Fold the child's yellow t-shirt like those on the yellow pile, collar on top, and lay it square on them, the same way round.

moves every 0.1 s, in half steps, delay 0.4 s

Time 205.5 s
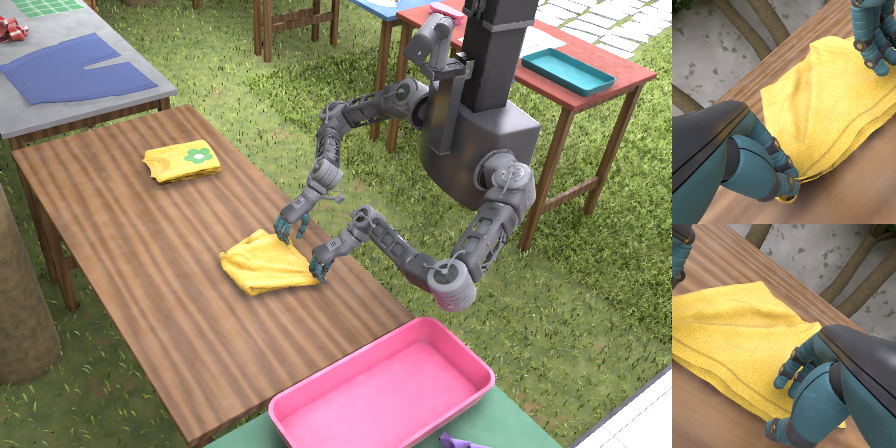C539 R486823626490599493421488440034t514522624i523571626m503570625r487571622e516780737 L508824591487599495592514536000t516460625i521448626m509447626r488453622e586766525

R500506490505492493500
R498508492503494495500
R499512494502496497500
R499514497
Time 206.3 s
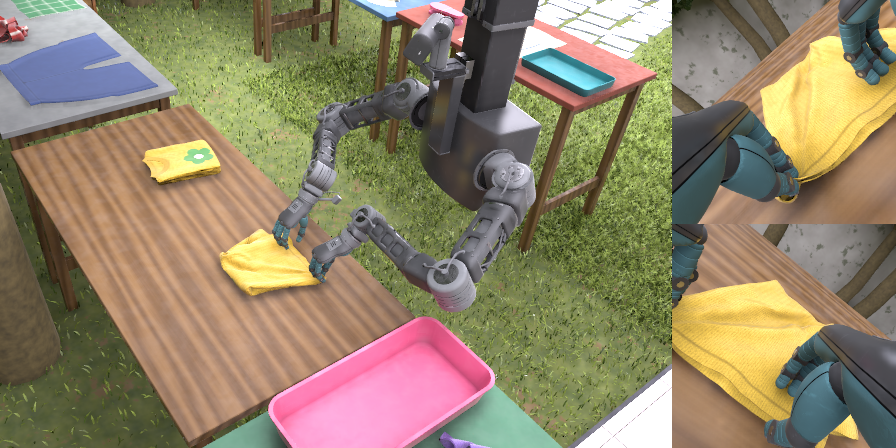C539 R486825624496600496425495434035t514522624i521572626m504571626r487572622e514780733 L508824591487599495592514536000t516460625i521448626m509447626r488453622e586766525

R500508500
hold
R502504501
hold
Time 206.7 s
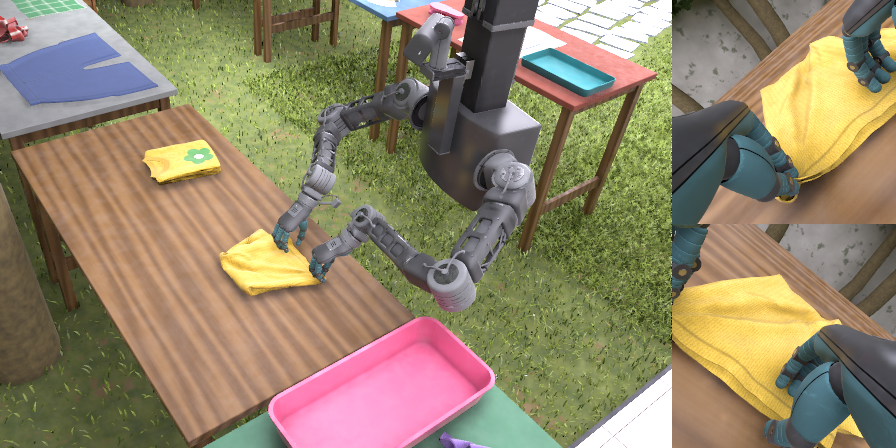C539 R486828624496600496425495434035t514522624i521572626m504571625r487572622e515781733 L508824591487599495592514536000t516460625i521448626m509447626r488453622e586766525

Ri500500499
Rt501505500i500494499m500495500r500495500
Ri500495500
Ri500496500m500495500r500495500
Rt500503500i500496500m500495500r500495500
Rt500503500i500495500m500495500r500495500
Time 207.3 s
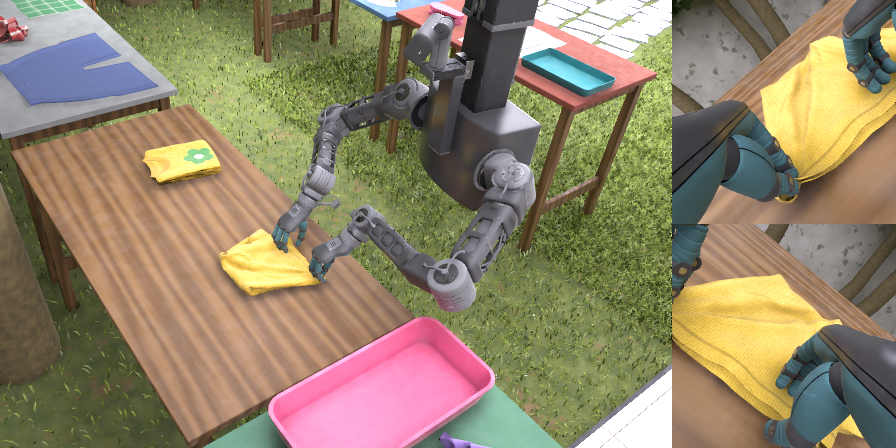C539 R486828623496600496425494434035t514522624i521571625m504571625r487571622e515782733 L508824591487599495592514536000t516460625i521448626m509447626r488453622e586766525

Rm500495500r500495500
Rt500503500i500496500m500495500r500495500
Rt500503500i500495500m500495500r500495500
Rt500504500i500495500m500495500r500495500
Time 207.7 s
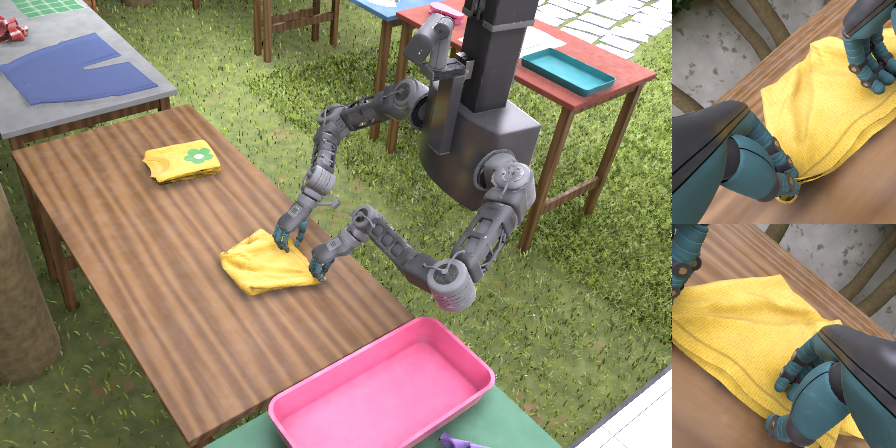C539 R486828623496600496425494434024t515527624i521566625m504565625r487565622e515782733 L508824591487599495592514536000t516460625i521448626m509447626r488453622e586766525

Rt500504500i500495500m500495500r500494500
Rt500504500i500494500m500495500r500494500
Rt500504500i500494500m500495500r500494500
Rt499504500i500494500m500495500r500494500
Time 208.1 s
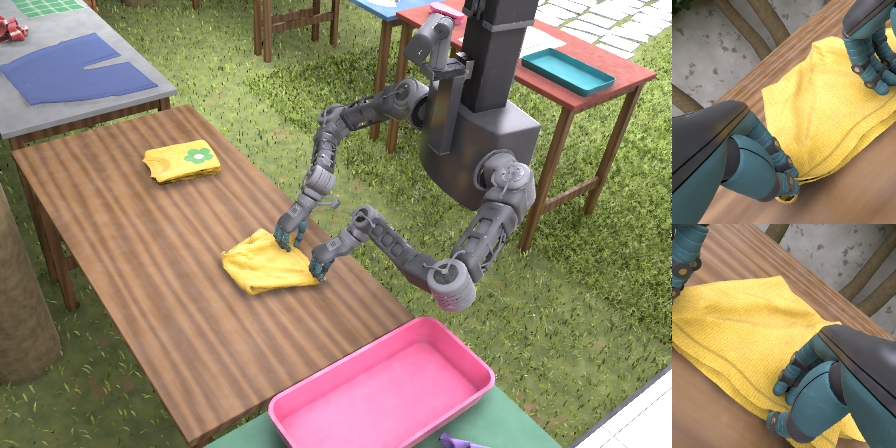C539 R486828623496600496425494434016t515530624i521561625m504560625r487560622e515782733 L508824591487599495592514536000t516460625i521448626m509447626r488453622e586766525

Rt499504500i500493499m500495500r500494499
Rt499505500i500493499m500495500
Rt500506500i500494498m500494500
Rt500507500
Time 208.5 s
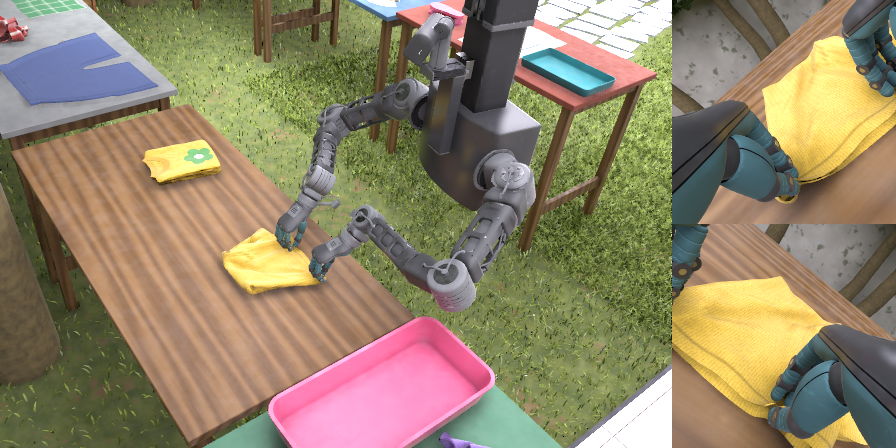C539 R486828623496600496425494434005t516534624i521555626m504554625r487552622e515782733 L508824591487599495592514536000t516460625i521448626m509447626r488453622e586766525

Rt500505499m500498499
Rt502524491i498489495m501493496
Rt505539481i497480490m501488493
Rt507547473i496475486m502485492
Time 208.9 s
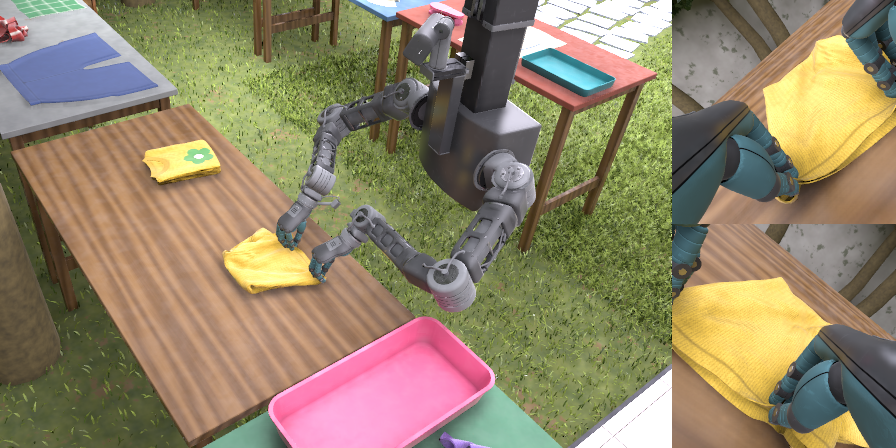C539 R486828623496600496425494434000t515535626i522549625m504549626r487548621e515782733 L508824591487599495592514536000t516460625i521448626m509447626r488453622e586766525

R503506502500500500500
Rt507544474
R501506503499500502500
hold
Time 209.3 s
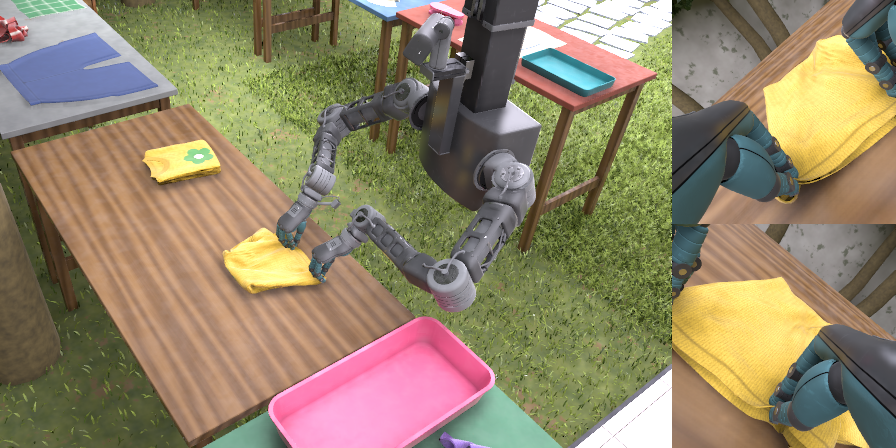C539 R486828623496600496425494434000t515537625i521547624m506549626r487547621e515782733 L508824591487599495592514536000t516460625i521448626m509447626r488453622e586766525

hold
hold
R501506503499500502500
R502506504498500503500
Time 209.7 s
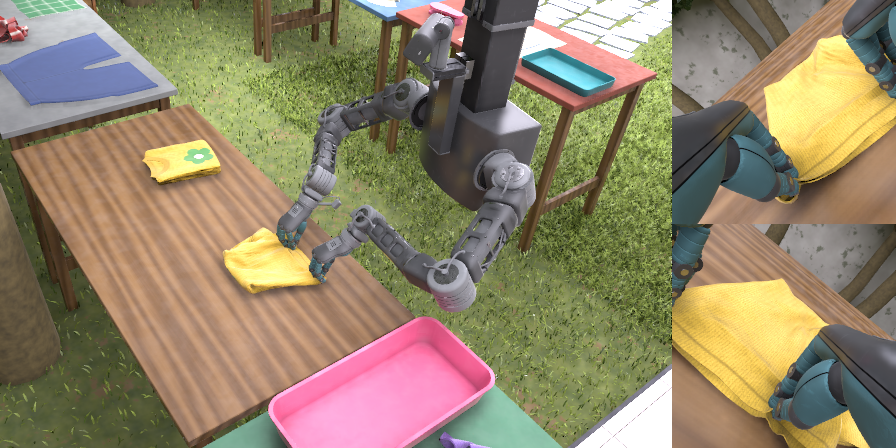C539 R486828623495600495425493434000t513540624i521546624m503549626r487547621e515782733 L508824591487599495592514536000t516460625i521448626m509447626r488453622e586766525

hold
hold
hold
hold
hold
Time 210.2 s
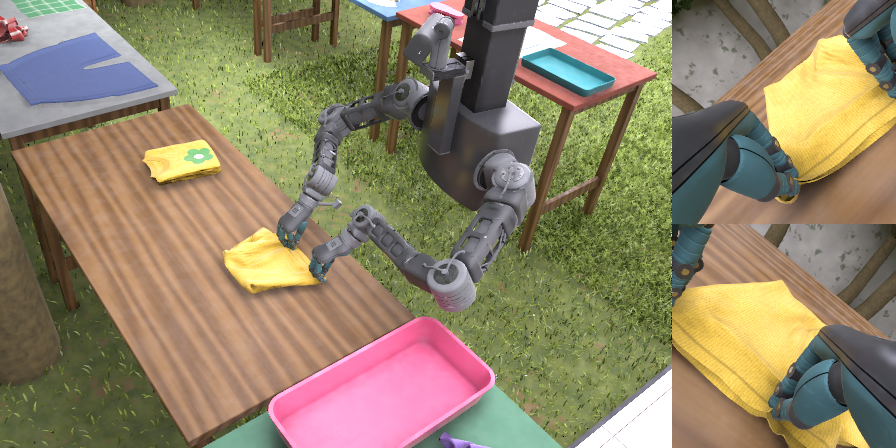C539 R486828623494600494425491434000t513540624i521546624m503549626r487547621e516782734 L508824591487599495592514536000t516460625i521448626m509447626r488453622e586766525

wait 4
R501502503
R502498504
R504492505
R504486505499500502500
R502482504
R503482502
R503486502
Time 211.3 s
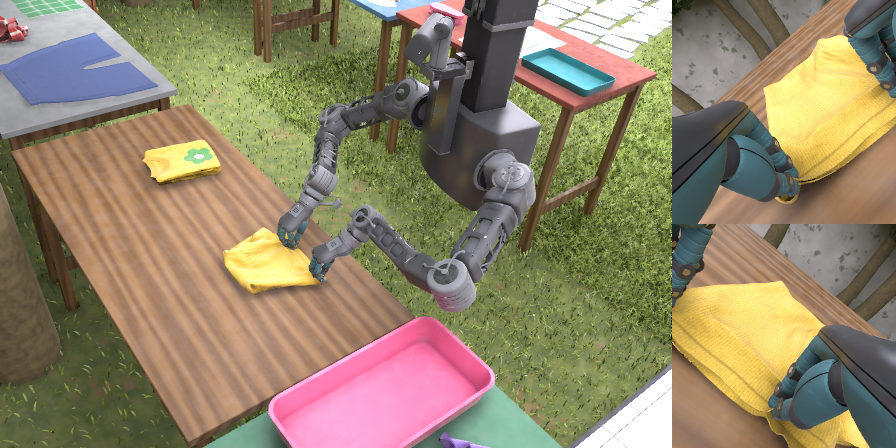C539 R486828623493600494425491434000t513541624i521545624m503549626r487547621e516782734 L508824591487599495592514536000t516460625i521448626m509447626r488453622e586766525

R502490501499502502500
R502494501
hold
hold
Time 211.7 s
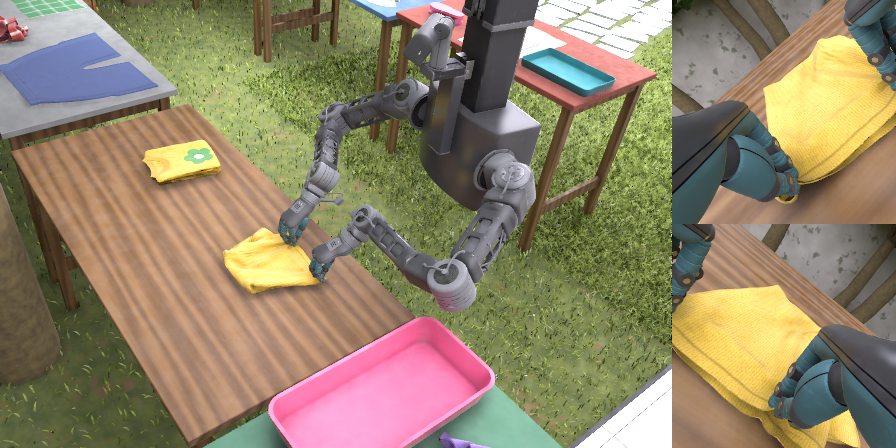C539 R487825624493600494425490434000t512542624i521546624m503550627r487547621e516781735 L508824591487599495592514536000t516460625i521448626m509447626r488453622e586766525

hold
hold
hold
hold
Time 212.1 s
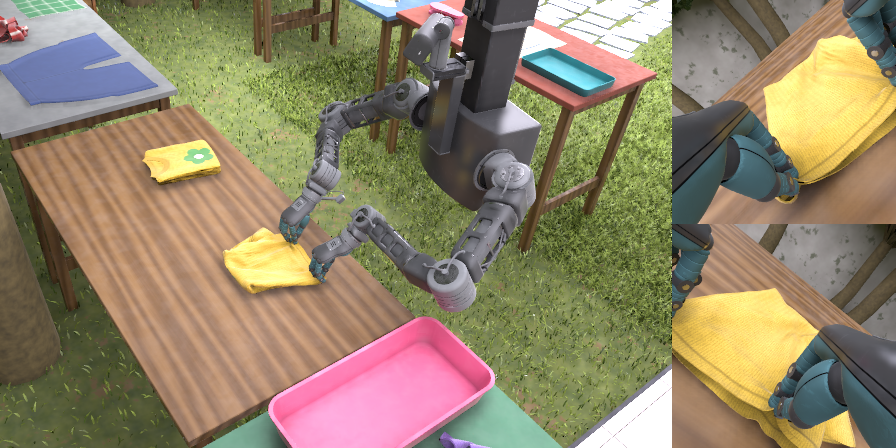C539 R488823625492599493425489435000t512543624i521546624m503550627r487547621e516781736 L508824591487599495592514536000t516460625i521448626m509447626r488453622e586766525

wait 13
R505500503 L505500503
R510500510501500498500 L512500508501500498500
R521500519 L522500518501500496500
R531500526502500497500 L531500526501500496500e494502505
R541502533503500495500 L538500536502500494500e490504508
R544502538505500493500 L545500541503500492500e490508510
R543500539505500493500 L544498542504500491500e489510512
R538500536506500495500 L539496539504500491500
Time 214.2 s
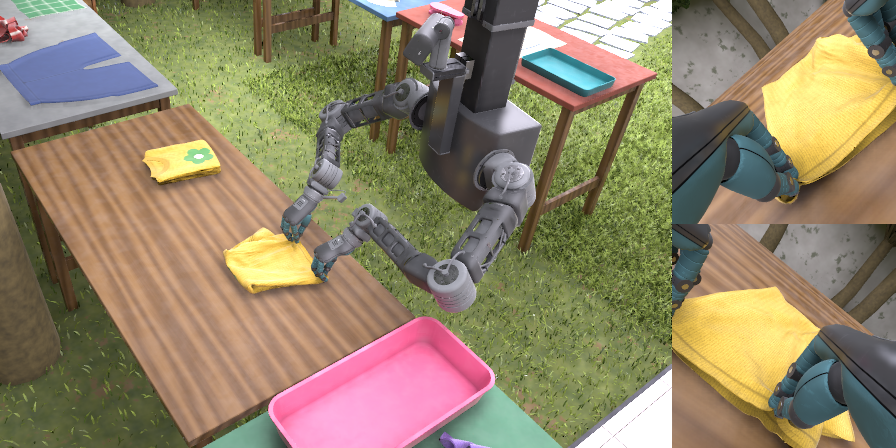C539 R490823626492600494425490435000t512543624i521546624m503550627r487547621e517780738 L510824593488599495592513536000t516460625i521448626m509447626r488453622e586766525

R528500529506500495500 L530498530504500491500
R519500522505500493500 L520496524503500492500
R507492515503500495500 L507492515503502492500
R499482509 L499482509
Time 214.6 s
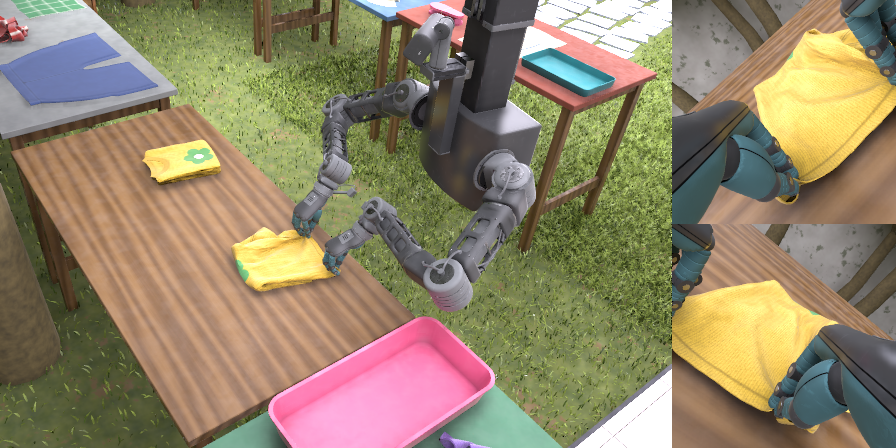C539 R498823634496600496425494434000t512543624i521546624m503550627r487547621e519777744 L519824601493600497593508536000t516460625i521448626m509447626r488453622e584767527

R492464502 L491466503501502498500
R487448501e484476501 L489450502500504500500
R484440501 L486440503
R483440500 L483438500500504500500e484468499
